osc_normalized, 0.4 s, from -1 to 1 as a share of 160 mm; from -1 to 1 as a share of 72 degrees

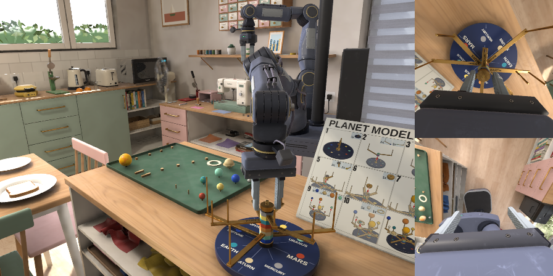R 353 -131 1248, 0 0 -100, 0 -100 0, 110. L -40 803 967, 0 0 -100, 85 52 0, 39. Base. Camera -215 1416 1317, 45 -85 -29, -89 -46 -3

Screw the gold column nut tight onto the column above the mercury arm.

[0.000, 0.000, 0.000, 0.000, 0.000, 0.000, -1.00, -0.001, 0.003, -0.001, -0.003, 0.003, 0.660, 0.29, 0.000, 0.000, 0.000]
